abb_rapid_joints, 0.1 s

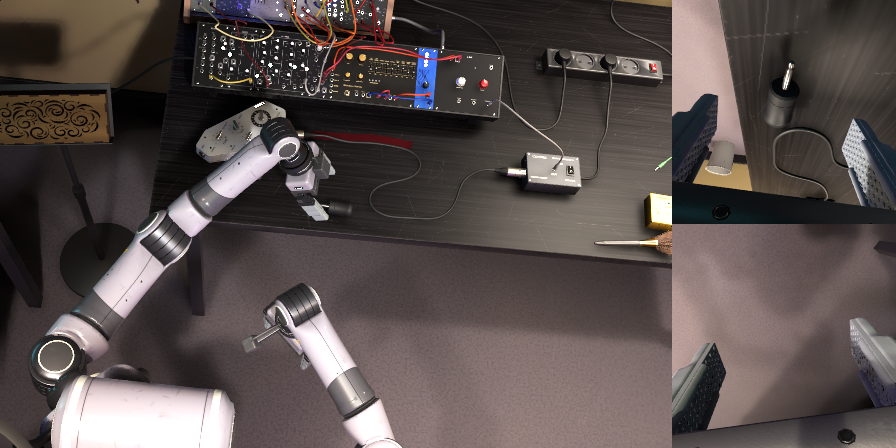R joints 101 0 -80 80 -81 102 -98, 401 45 800, 0 0 -100, 0 100 0, 94. L joints 83 18 -31 46 58 -98 -35, 653 231 819, 31 -37 -88, 76 64 0, 94. Torso joints 108. Camera 16 -229 2347, 36 23 -90, 73 -67 12
T_ROB_R: MoveAbsJ [100.7,-0.1,-79.9,80.0,-81.0,101.7,-98.1], vmax, fine, tool0;
T_ROB_R: g_MoveTo 94.0;
T_ROB_L: MoveAbsJ [82.7,18.4,-31.4,45.8,58.3,-97.9,-34.5], vmax, fine, tool0;
T_ROB_L: g_MoveTo 94.0;
Set_torso [108.4];

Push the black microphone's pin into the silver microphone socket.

T_ROB_L: MoveAbsJ [81.5,17.1,-31.8,44.2,57.7,-95.5,-35.5], vmax, fine, tool0;
T_ROB_L: g_MoveTo 62.0;
